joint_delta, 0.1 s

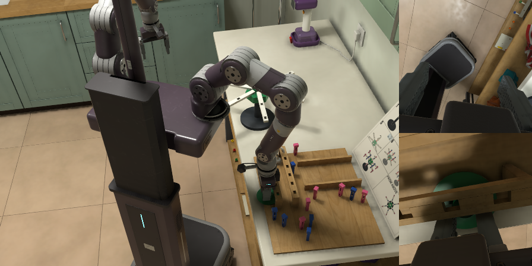R joints 98 48 47 106 0 -20 -36, 30 -401 27, 0 0 -100, -89 -46 0, 29. L joints 5 14 29 103 0 34 35, 412 219 274, 0 0 -100, 64 -77 0, 94. Torso joints 833. Base. Camera -1031 -707 1363, 65 34 -68, 40 -91 -7

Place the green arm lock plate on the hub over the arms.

R525496515512501477474471 B500500500
